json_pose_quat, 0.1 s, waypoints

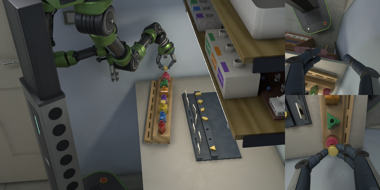R 603 75 948, -2 3 -100, -84 55 4, 18, tips 0 -18 145, 12 17 146, -12 17 146. L 335 192 939, 0 0 -100, 38 93 0, 60, tips 0 39 145, 12 -38 146, -12 -38 146. Base. Camera -474 -1446 2108, 42 69 -59, 84 -55 -5
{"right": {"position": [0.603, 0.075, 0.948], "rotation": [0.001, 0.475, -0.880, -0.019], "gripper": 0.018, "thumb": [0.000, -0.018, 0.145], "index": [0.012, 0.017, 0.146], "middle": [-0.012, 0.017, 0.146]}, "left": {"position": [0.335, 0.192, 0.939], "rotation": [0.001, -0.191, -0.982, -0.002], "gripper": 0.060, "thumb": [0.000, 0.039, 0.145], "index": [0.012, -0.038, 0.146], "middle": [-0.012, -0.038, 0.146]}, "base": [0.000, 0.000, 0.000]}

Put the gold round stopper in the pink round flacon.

{"right": {"position": [0.603, 0.073, 0.944], "rotation": [0.002, 0.475, -0.880, -0.017], "gripper": 0.004, "thumb": [0.000, -0.007, 0.141], "index": [0.012, 0.007, 0.142], "middle": [-0.012, 0.008, 0.143]}, "left": {"position": [0.335, 0.191, 0.939], "thumb": [0.000, 0.040, 0.145]}, "base": [-0.001, 0.000, 0.000]}
